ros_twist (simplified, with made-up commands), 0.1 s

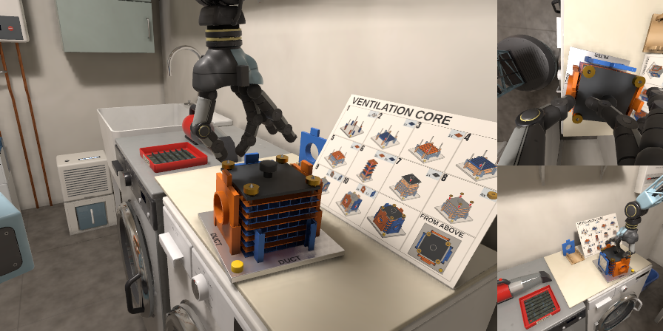R 513 -119 215, 8 -2 -100, 95 -31 8, 18, tips 0 -21 176, 30 117 163, 0 20 178, -30 117 164. Base. Camera 91 -519 402, 71 60 -36, 65 -76 3

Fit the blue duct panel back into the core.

twist: {linear: {x: 0.197, y: 0.027, z: 0.027}, angular: {x: 0.03, y: 0.03, z: 1.41}}
gripper: {position: 0.018}
thumb: {thumb_x: 0.000, thumb_y: 0.000, thumb_z: 0.000}
index: {index_x: 0.000, index_y: 0.009, index_z: -0.007}
middle: {middle_x: 0.000, middle_y: 0.000, middle_z: 0.000}
ring: {ring_x: 0.000, ring_y: 0.011, ring_z: -0.006}
cmd_vel: {linear: {x: 0.000, y: 0.000}, angular: {z: 0.00}}
